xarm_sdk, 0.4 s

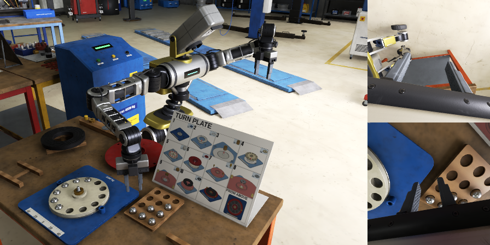R 350 -589 62, 3 -3 -100, 57 82 0, 34. L 390 200 317, 0 0 -100, 97 -26 0, 70. Base. Camera 1100 -1151 793, -60 66 -45, 74 68 1
right.set_servo_cartesian([350.5, -589.3, 62.5, -179.8, 2.4, 145.4])
right.set_gripper_position(266)
left.set_servo_cartesian([390.0, 200.5, 317.1, -180.0, -0.2, 75.2])
left.set_gripper_position(544)
base.move(0.0, 0.0, 0.0)

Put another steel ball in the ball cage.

right.set_servo_cartesian([453.2, -552.1, 54.7, -180.0, 3.9, 177.0])
left.set_servo_cartesian([390.1, 200.5, 317.0, -179.9, -0.2, 75.2])
base.move(-0.2, 0.0, 0.0)
